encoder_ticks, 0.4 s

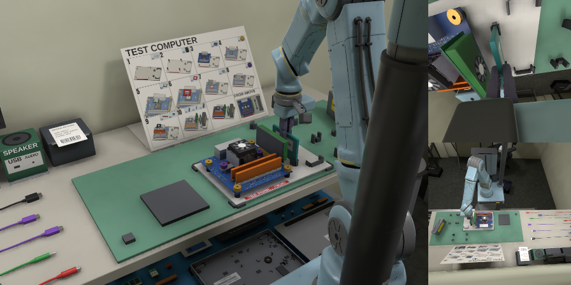R joints 19 20 -3 118 -11 50 -35, 451 -157 93, 1 0 -100, -4 -100 0, 6. Torso joints 465. Base. Camera -258 515 625, 73 -47 -50, -55 -84 -2
2269,2270,2011,3386,1924,2613,1649,6,465,0,0,2048

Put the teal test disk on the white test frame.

2269,2279,2011,3393,1931,2594,1655,0,465,0,0,2048
